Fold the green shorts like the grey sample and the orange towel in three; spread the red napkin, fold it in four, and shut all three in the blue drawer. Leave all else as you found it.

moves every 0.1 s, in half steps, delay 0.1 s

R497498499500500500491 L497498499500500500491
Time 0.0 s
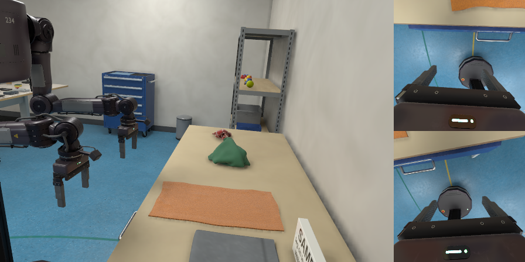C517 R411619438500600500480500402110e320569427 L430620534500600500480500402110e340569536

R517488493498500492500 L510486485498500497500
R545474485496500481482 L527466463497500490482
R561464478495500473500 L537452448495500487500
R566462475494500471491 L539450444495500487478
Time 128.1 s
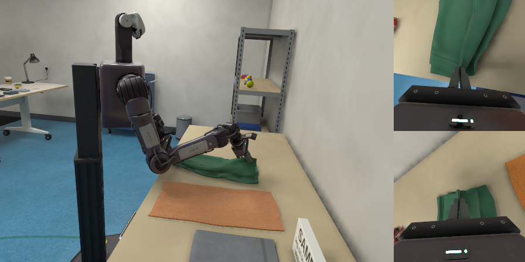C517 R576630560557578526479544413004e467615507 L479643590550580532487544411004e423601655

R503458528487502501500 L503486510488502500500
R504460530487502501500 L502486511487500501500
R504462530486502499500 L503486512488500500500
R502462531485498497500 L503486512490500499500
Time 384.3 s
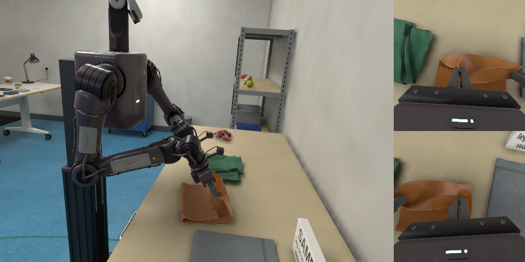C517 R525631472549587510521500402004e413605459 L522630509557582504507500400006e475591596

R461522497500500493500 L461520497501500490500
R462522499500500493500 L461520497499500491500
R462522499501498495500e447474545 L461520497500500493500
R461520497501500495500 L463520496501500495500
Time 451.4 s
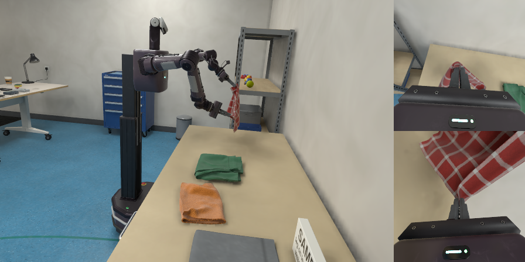C517 R563605686594535505534407512002e490518630 L573562727575561476482485403002e504516815

R518458459498492508500e444508424 L516506507500506496500
R516456465496492509500e443516434 L517506509500506496500
R517456469496492509500e447518445 L517506509
R517456474496494509500e458514460 L515506510499504498500
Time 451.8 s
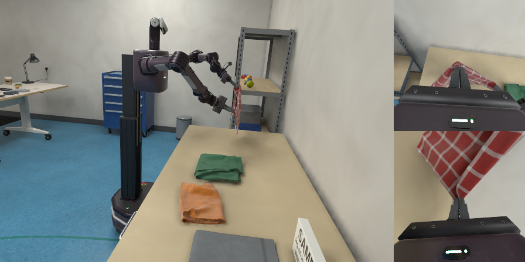C517 R568595678590542509540410516002e478520613 L577564728576559473478485404002e502519819

R517454478496496509500e473494478 L516504507500506496500
R516454479496496509500e487478494 L513508506500506496500
R515452482497496511500 L513508506498506497500
R515450482497496511500 L512508505498506497500
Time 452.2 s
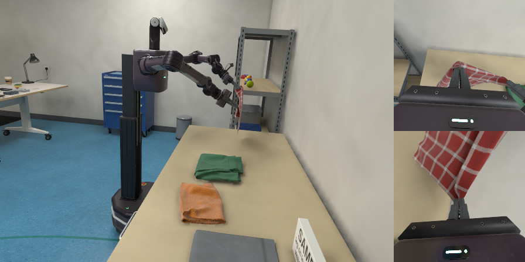C517 R572585672587548512545413520002e470519606 L581566730576557470474485405002e501520821

R514448485494496510500 L509508504501506497500
R512446486494498510500 L512506505501506497500
R513444490497498511500 L512506505498506497500
R512450493496496509500 L508508502498506497500
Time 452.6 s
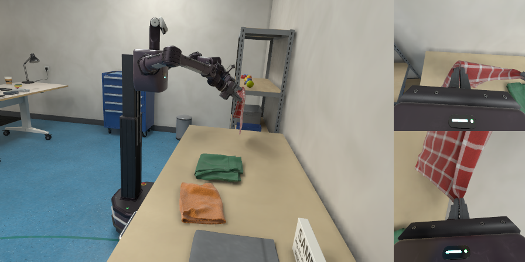C517 R575574669582555513552418524002e468513606 L585568730576556466469485406002e500522823

R505472497
R500490500
hold
R497498499
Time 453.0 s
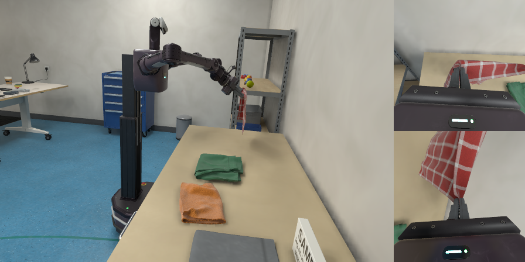C517 R577569669580558513554420526002e468510607 L586569731576555464467485407002e499524824

hold
L498498501
R498500501
L497498502
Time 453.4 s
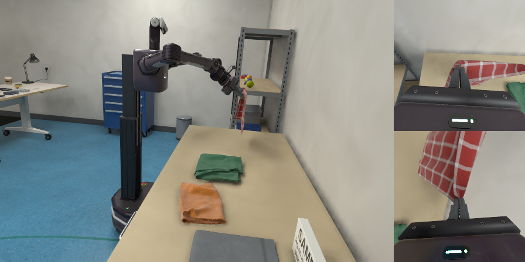C517 R577569668580558513554420526002e468510607 L586569731576555464467485407002e499524824

R497498502
R497498502
hold
hold
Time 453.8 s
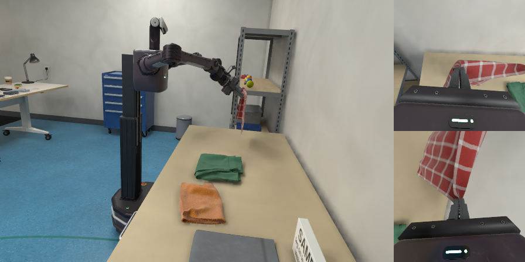C517 R577569669580558513554420526002e468510607 L586569731576555464467485407002e499524824

hold
hold
hold
hold
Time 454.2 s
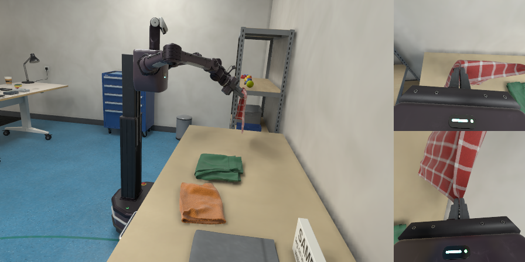C517 R577569669580558513554420526002e468510607 L586569731576555464467485407002e499524824

hold
hold
hold
hold
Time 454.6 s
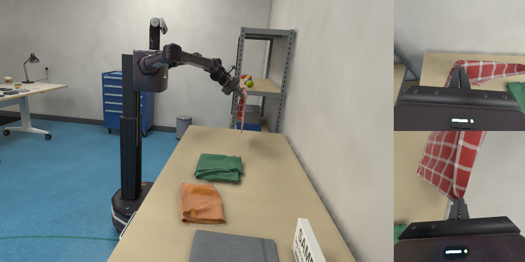C517 R577569669580558513554420526002e468510607 L586569731576555464467485407002e499524824

hold
hold
hold
hold
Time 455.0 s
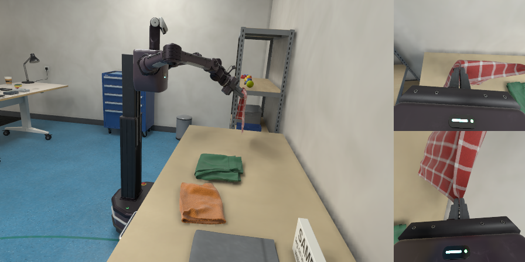C517 R577569669580558513554420526002e468510607 L586569731576555464467485407002e499524824

hold
hold
hold
R497510499501500502500e509500507 L497520499503508501500
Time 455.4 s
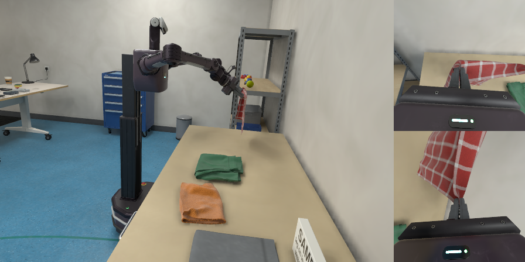C517 R577569669580558513554420526002e468510607 L586569731576555464467485407002e499524824

R496524498503500501500e506504503 L496542498503516501500
R495530499503500501500 L496550498503518501500
R494530497503500501500 L494548497503516501500
R492528495503500501500 L492546495503516501500
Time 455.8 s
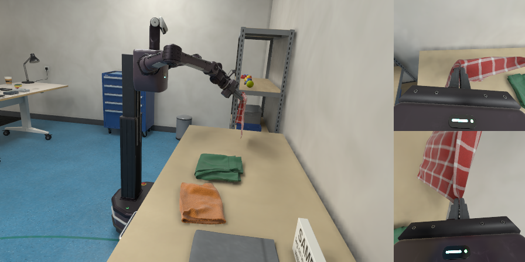C517 R577574668580559514554420525002e468511607 L585578730571556458457487410002e498526825

R490530494503500501500 L494542494503518501500e501508497
R490530494503500501500 L492540495504518500500
R490530492503502501500 L491538493504516500500
R488530488501502502500 L491538489503510501500
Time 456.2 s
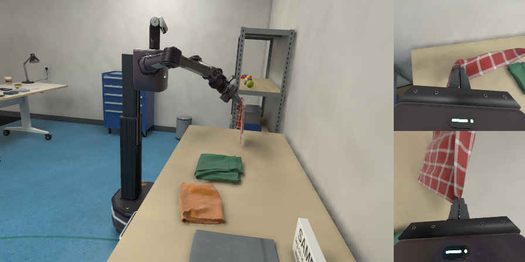C517 R575582667579559515555420523002e468514606 L584588729565558451446489416002e498529826

R485532483500500504500 L489536485504506502500
R481532476499500505500 L483534480505504501500
R478532471 L479532475505502501500
R476532470499500503500 L475530473504502502500
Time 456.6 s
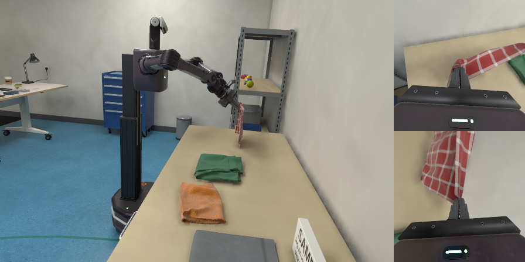C517 R572589663578561515557421522002e466518604 L582596725562560449442491419003e500532823

R476532470498500504500 L473528474504504502500
R476534475498502504500 L474530476505504501500e516504476
R474534480498502504500e487528489 L474530480505504501500
R472534484499500503500e488522491 L474528487504502502500
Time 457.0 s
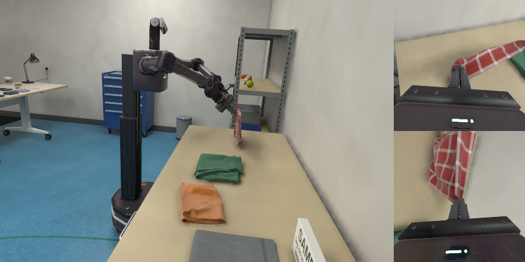C517 R567597657576563514560423523002e462521601 L577603719560563450440493420003e503534819

R471534489499500503500e491516493 L470528492504498502500
R468534493499502503500 L466530497
R465536495499502503500 L464528498504498502500
R460536496499500503500e485526490 L461530500504498502500
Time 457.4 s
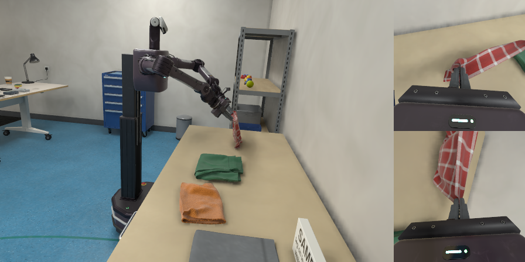C517 R561605655575565514561424523002e458526598 L570610717559565452441493419003e504536818

R459536497498500504500e483526491 L458528499505498501500
R457536498 L456528500
R455536499499500503500 L454528501504498502500
R456536500499500503500 L455528503504498502500
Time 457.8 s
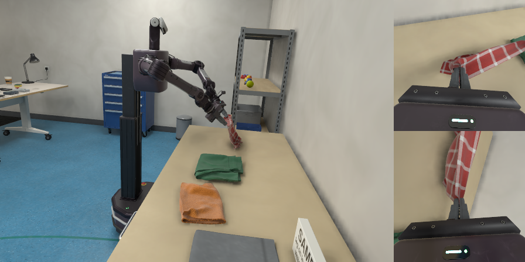C517 R552613654573567513563426523002e453530596 L561617716558567454442495418003e504539818

R457534502499502503500e485522495 L456528505504498502500e501508495
R456536500498502504500e484520493 L458528504504498502500
R459534501498500504500 L460528503504498502500
R463532501 L461530504504496502500
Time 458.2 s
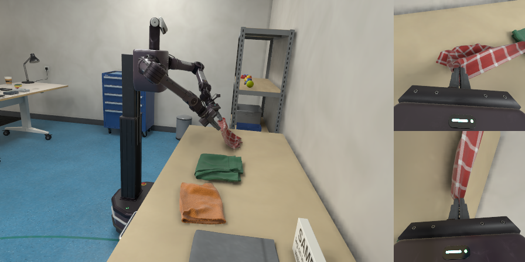C517 R542622654572569513565428524002e449534594 L552623716558569457444496417003e504541817

R463532501501500502500 L462530506504494502500
R463530501e485520497 L464528505504494502500
R463530501501502502500e486524499 L463530503504494502500
R464530502501502502500e492512498 L465530504503494501500
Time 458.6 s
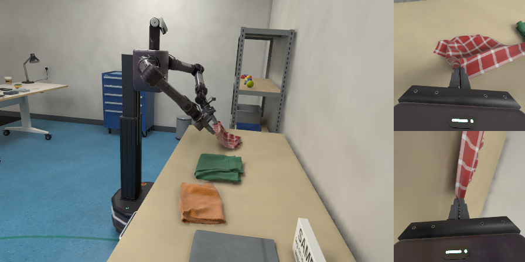C517 R535629654571570513566429523002e445538594 L544630717558572461447497415003e504545816

R466530501501500502500e496510500 L466528506503494501500
R465530504501500502500e493514500 L466528506504494502500
R464528502e488518500 L464528505504494502500
R463526503501502502500 L462528506504494502500
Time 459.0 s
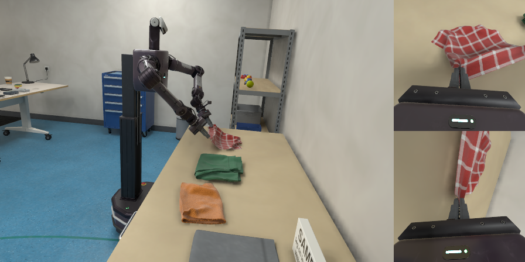C517 R527636655570570514567429522002e443541593 L536637718559573466451498413002e504549814

R463526503 L462526506503492501500
R461526504501500502500 L462526506503492501500e503518485
R460526503e486516499 L460524507504494502500e502518483
R456524505503500501500 L457524506504492502500e501522486
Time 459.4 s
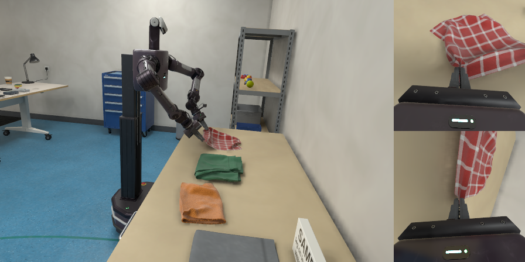C517 R519642656569571515568430521002e440543593 L528643718559575470456499410002e504554811

R454522504 L453522507503488501500
R452520505504500500500 L451520508503486501500
R451520508e482514501 L449520509501486502500
R448520507503500498500 L449520509500488500500
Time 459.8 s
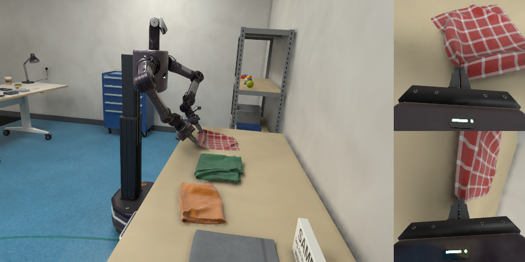C517 R509647657569571517568429519002e437546593 L518648719561576477465500406002e504559808

R450516506503502498500 L452518510500488500500
R470508504 L471510506
R490502503500500500500 L490502503
hold
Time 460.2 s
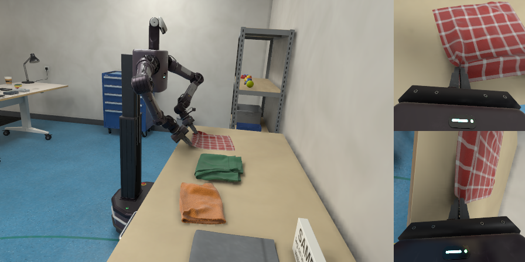C517 R500650657570570518567428518002e433549593 L510651720562576481471500404002e504563803

hold
hold
L497498502
B498500500
B489500500
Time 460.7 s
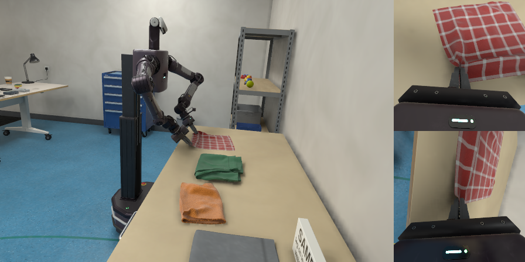C517 R501650658569570518567428518002e434549593 L510651720562576481471500404002e504563803

B474500500
B461500500
B456500500
B461500500
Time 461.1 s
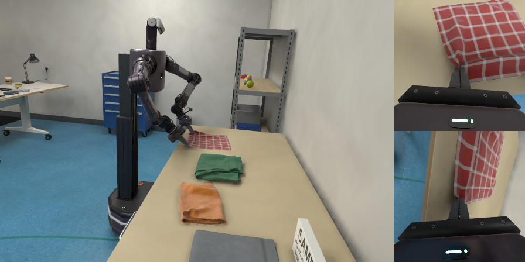C517 R492651659569570518568429518002e423549595 L501651722561577481471500404002e494562804

B476500500
hold
hold
hold
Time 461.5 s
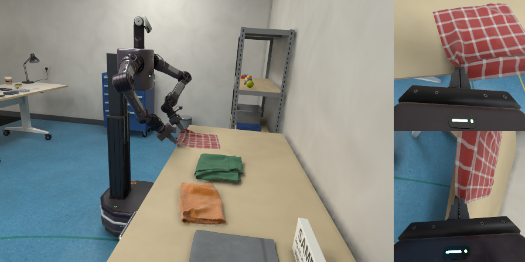C517 R477650661570569518567428518002e412549596 L487650723562576481471500404002e482563806

hold
hold
hold
hold
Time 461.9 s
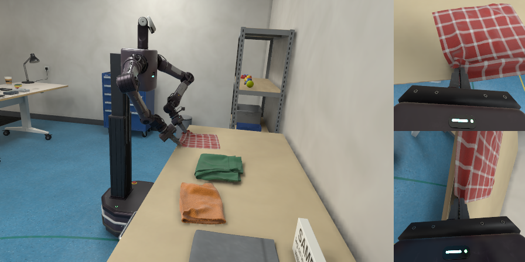C517 R481651660569570518568428518002e413549596 L490651723562577481471500404002e483563806

hold
hold
hold
R497498502 L497498502
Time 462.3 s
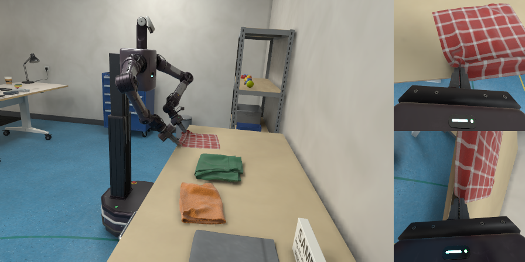C517 R480651660569570518568428518002e413549596 L489651723562576481471500404002e483563806

hold
L497500502501500502510
L499502505501498506507
L501502509502496508514
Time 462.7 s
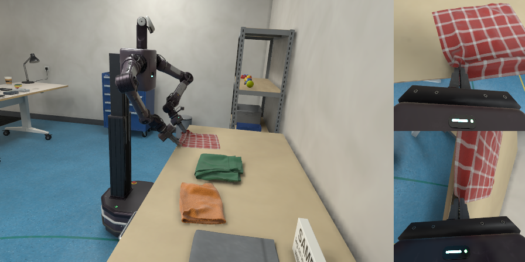C517 R480650660569570518567428518002e413549596 L489651723561577481471500404002e482563807

L500502512503494510500
L500502512503494510520
L499500514502496508500
L500498516501498509523
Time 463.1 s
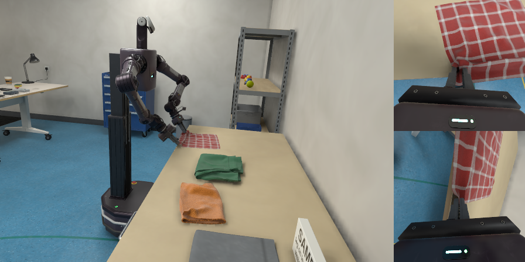C517 R480650660569570518567428518002e413549596 L489652725556581485474500403021e474571814

L501498518501498509500
L501494518501498506500
L503480512
L502468508
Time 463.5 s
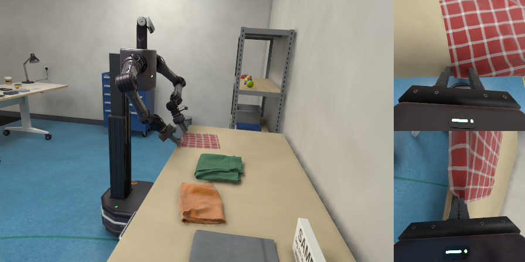C517 R480650660569570518567428518002e413549596 L490651728551585487476500403044e467574819

L503460505
R498498501501500497500 L510460506501498502495
R497500502501502495500 L520470507502496503500
R492502502502502492500 L533480509500494504489e456548477
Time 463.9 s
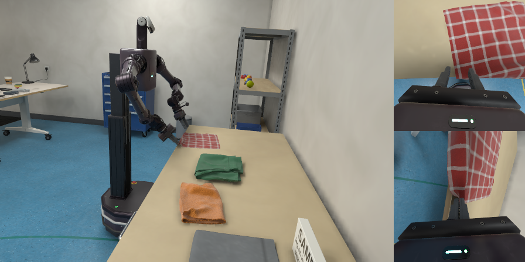C517 R480650660570569518567428517002e413549596 L491643730550585488476500403044e459580822

R490502503501502490500 L552482506500494504500e466548462
R489504502501504490500 L566484505501494506484e474546448
R489504502502504492500 L573488506501492506500e492536440
R488502503502504492500 L576490504501492506494e511524440
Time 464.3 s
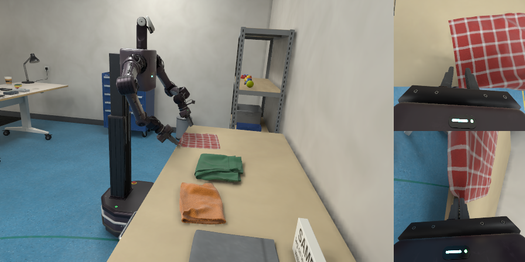C517 R478651661575564518562423515002e414552597 L502639731547588490480500402028e451590815

R490502503501504490500 L574492500501494506500e523512445
R495500503501502490500 L572496500501494506500e534500452
L572506500502496508500
L571516495502500511495
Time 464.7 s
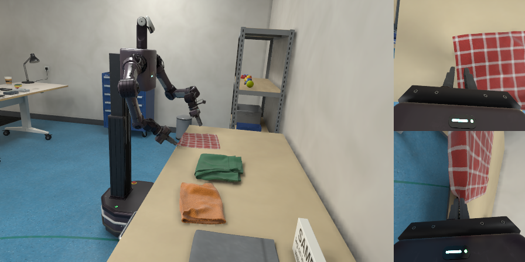C517 R477652661579559517557419513002e415556599 L519638731542590494486500401022e455593803

L571524495502500511500
L565530496502500511497
L549532497503500512500
L531532498502500511500
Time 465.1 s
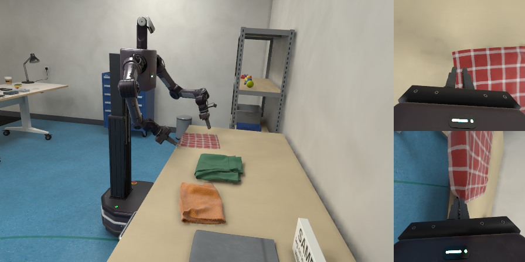C517 R477652661580558517557419513002e415557599 L535644729534594495486500401014e465589795

L514528501
L504524502
L499522503
L499518503
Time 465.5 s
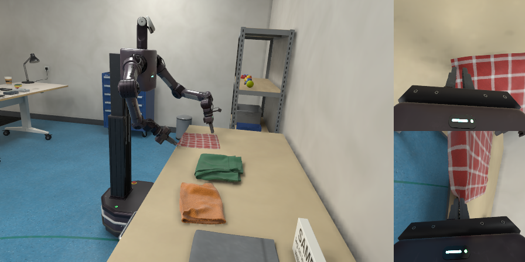C517 R477652661580558517557419513002e414557599 L540651729529596496486500401014e469587791

hold
hold
hold
hold
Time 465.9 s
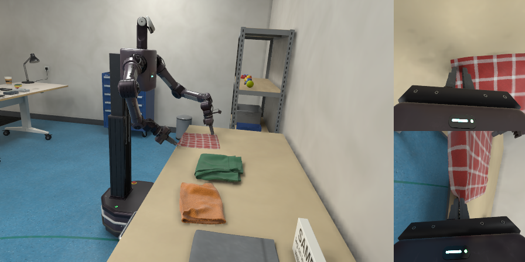C517 R477652661579558517557419513002e414557599 L540653729529595496486500401014e468587792

hold
hold
R498498504
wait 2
R493502504502504492500e491522508
R489506504504506484500e488540514
R485508502504508479500
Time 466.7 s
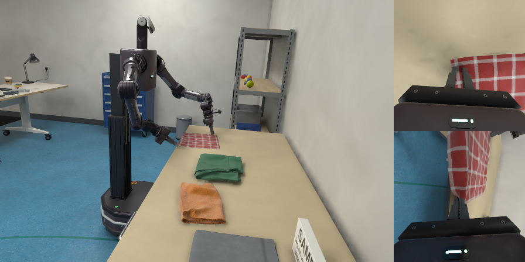C517 R476652661582555516554416511002e414559599 L540653729529595496486500401014e468587792

R488508503504508479520
R489508502503510477500e494554529
R490508503503512477532e483558533
R489506504501508486500e482538525
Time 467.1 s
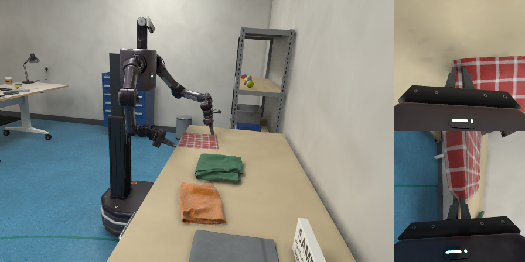C517 R473654661591540512540408505013e412570605 L540653729529595496486500401014e468587792

R487502505500502496526e487514510
R490500506e489504502
R492500507e489504502
hold
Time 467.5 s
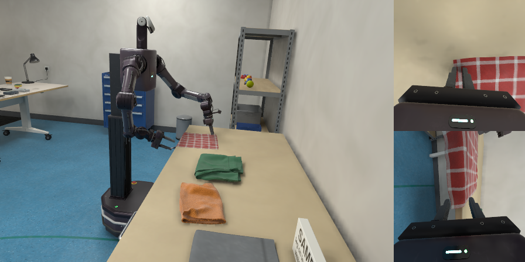C517 R471655662593536510536407504046e409575608 L540653729529595496486500401014e468587792

hold
R498498501
hold
hold
hold
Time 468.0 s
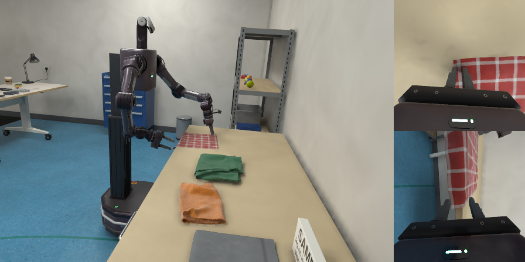C517 R471655662593536510536407504046e408575608 L540653729529595496486500401014e468587792

hold
L499500503
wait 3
L498500501
L507500500
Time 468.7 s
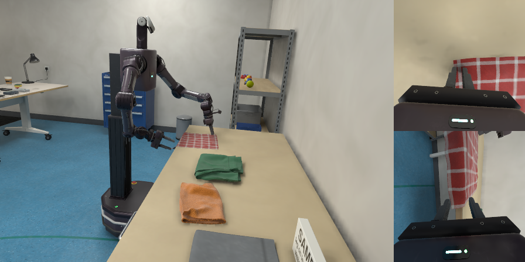C517 R471655662593536510536407504046e408575608 L540654729529595496486500401014e468587792

L513498499
L516496500
L516498500
L516498500
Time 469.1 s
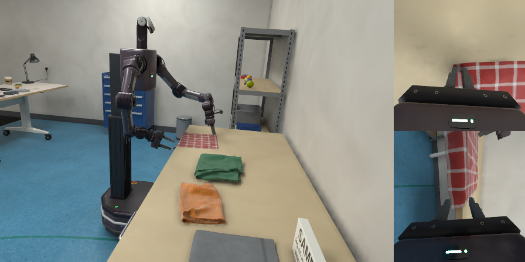C517 R471655662593536510536407504046e408575608 L543653729529595496486500401014e470586791

L515496498
L516496500
L518496499
L518496499
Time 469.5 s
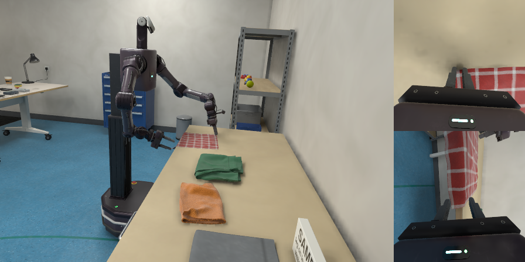C517 R471655662593536510536407504046e408575608 L547653728529596496486500401014e472584788

L513496499
L505498501
L501498502
hold
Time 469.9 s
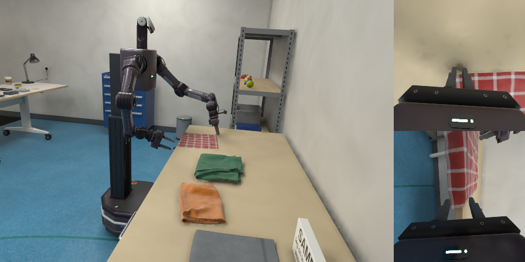C517 R471655662593536510536407504046e408575608 L550653728529596496486500401014e474583786

hold
L498474501
L497452502500500500503
L493450504498500497500
L489460504498500492504
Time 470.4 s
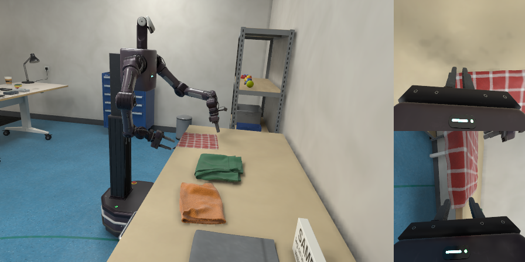C517 R471655662593536510536407504046e408575608 L550646727530595496486500401014e474583786

L482468508499500491500
L472472512499500491504
L463474512498500489500
L455478515498500489500
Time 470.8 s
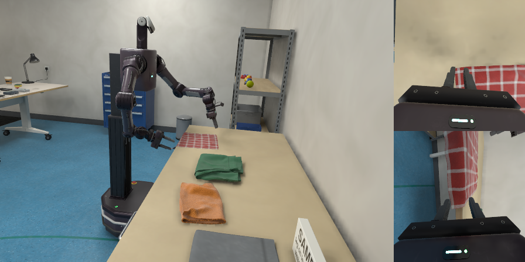C517 R471655662593536510536407504046e408575608 L545639729537593495486500401020e471585791

L447484517498500492500
L447490517498500492500
L465496511
L487498505501500497503
